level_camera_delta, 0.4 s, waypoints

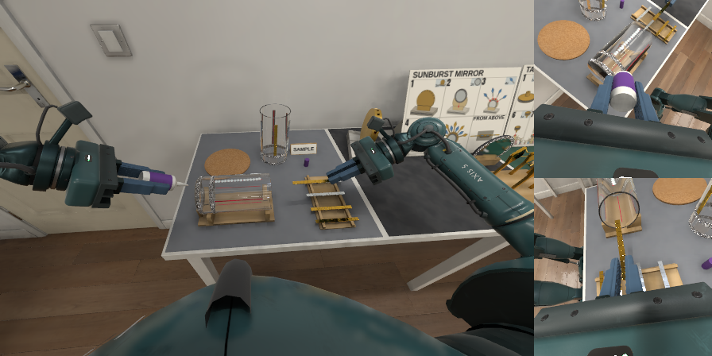R 172 346 348, -81 58 -4, -7 -3 100, 9. L -210 265 253, 64 65 41, 54 0 -84, 31. Base. Head -8 45. Camera 463, 0 71 71, 100 0 0

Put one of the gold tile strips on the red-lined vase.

R417458495501500501498 L496497493500500500495 B500500500 E500500
